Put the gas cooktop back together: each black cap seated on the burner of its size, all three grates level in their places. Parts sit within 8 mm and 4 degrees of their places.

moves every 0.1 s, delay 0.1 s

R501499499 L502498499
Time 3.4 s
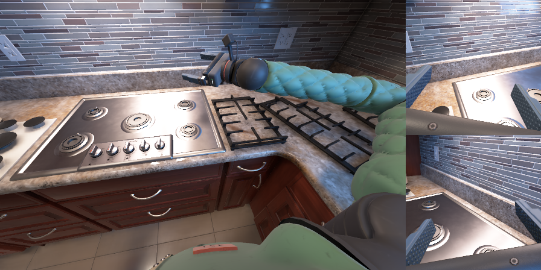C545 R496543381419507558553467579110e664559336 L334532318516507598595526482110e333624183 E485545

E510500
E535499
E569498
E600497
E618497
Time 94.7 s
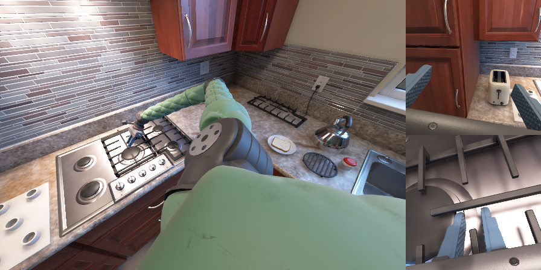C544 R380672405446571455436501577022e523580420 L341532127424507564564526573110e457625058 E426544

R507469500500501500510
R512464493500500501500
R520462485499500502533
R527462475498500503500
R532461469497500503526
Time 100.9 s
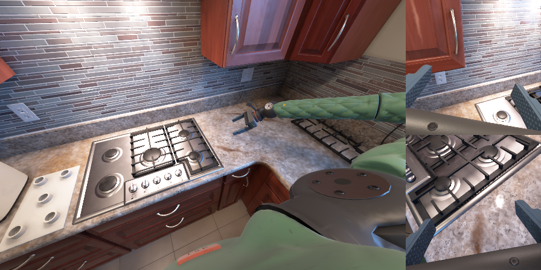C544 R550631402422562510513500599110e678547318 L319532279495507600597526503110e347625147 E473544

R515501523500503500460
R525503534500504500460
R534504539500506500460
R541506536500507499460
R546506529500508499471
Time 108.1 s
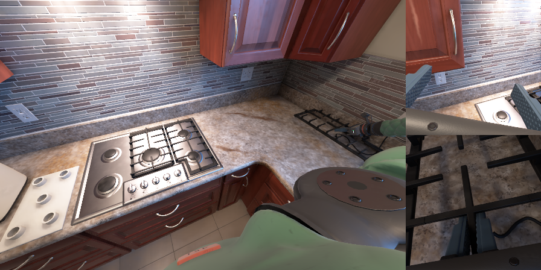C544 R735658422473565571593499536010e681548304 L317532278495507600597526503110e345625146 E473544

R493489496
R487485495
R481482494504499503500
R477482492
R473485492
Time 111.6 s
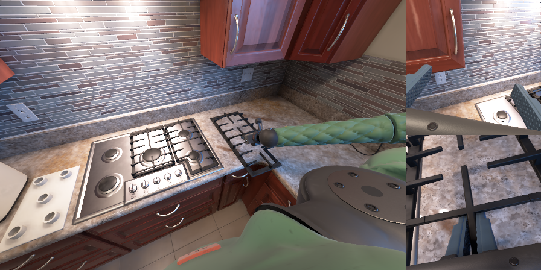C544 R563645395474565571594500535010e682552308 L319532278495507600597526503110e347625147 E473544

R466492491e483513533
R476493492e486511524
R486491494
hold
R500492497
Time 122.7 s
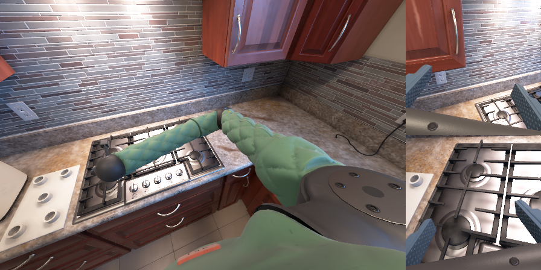C544 R401631341445562556571500570110e534601383 L320532278495507600597525503110e349624147 E473544

R503499499
hold
hold
hold
hold
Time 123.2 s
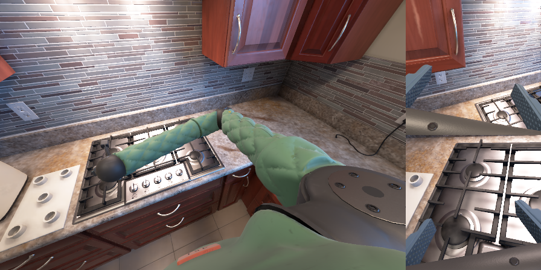C544 R401631341445562556571500570110e534601383 L320532278495507600597526503110e348624147 E473544

hold
hold
hold
hold
hold
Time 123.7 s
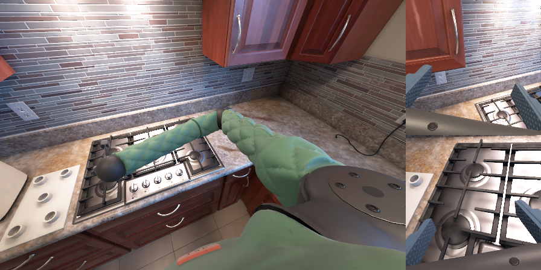C544 R401631341445562556571500570110e534601383 L320532278495507600597525503110e349624147 E473544

done
